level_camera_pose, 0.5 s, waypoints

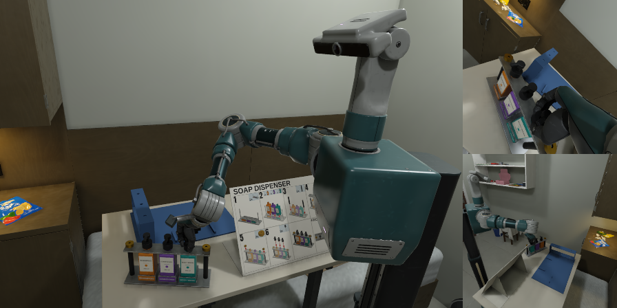R -111 606 763, 0 100 1, -55 -1 84, 21, tips 16 27 124, 24 61 124, 7 66 124, -10 43 56, -22 42 51. Base. Camera 741, 2 36 93, 100 -5 0
R472651441500600501445499584021t500500500i500500500m500500500r500500500l500500500 B500500500

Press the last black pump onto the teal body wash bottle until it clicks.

R472649441501600500444500583006t501527490i497490496m499484495r500499500l501499501
